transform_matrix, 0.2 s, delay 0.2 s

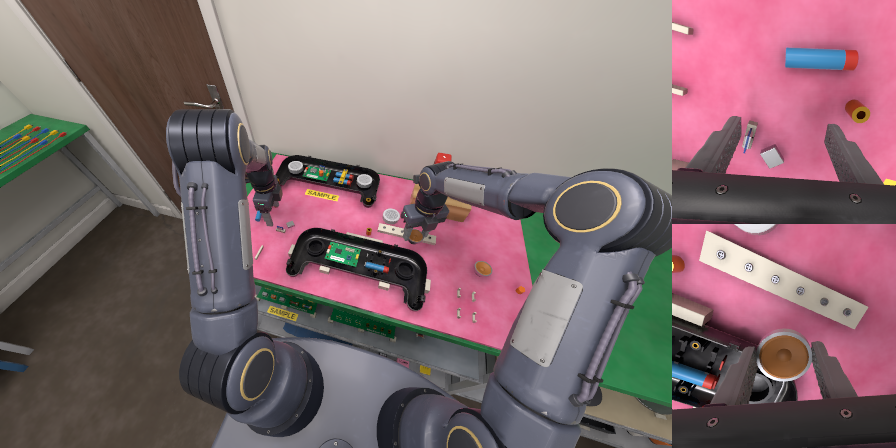R 531 -81 93, 0 0 -100, 48 -88 0, 49. L 506 381 62, 0 0 -100, 98 21 0, 76. Base. Camera 45 22 716, 58 17 -80, 29 -96 0
right matrix: 0.875 0.484 -0.001 0.531 0.484 -0.875 -0.004 -0.081 -0.003 0.003 -1.000 0.093; gripper: 0.049
left matrix: -0.205 0.979 -0.004 0.506 0.979 0.205 0.001 0.381 0.002 -0.004 -1.000 0.062; gripper: 0.076
base: 0.000 0.000 0.000

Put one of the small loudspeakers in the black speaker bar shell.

right matrix: 0.778 0.628 -0.005 0.501 0.628 -0.778 -0.002 0.013 -0.005 -0.001 -1.000 0.096; gripper: 0.047
left matrix: -0.251 0.968 -0.002 0.521 0.968 0.251 -0.003 0.445 -0.002 -0.003 -1.000 0.055
